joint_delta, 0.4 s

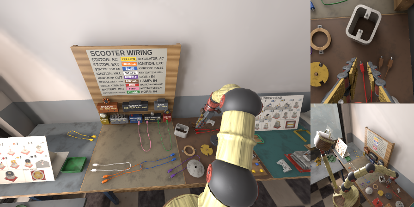R joints 37 26 24 78 13 58 -121, 565 -333 115, 5 21 -98, 97 -23 0, 23. Torso joints 212. Base. Camera 59 163 864, 73 -20 -65, -27 -96 0

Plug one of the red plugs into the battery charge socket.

R522528490467480527427500 B500500500
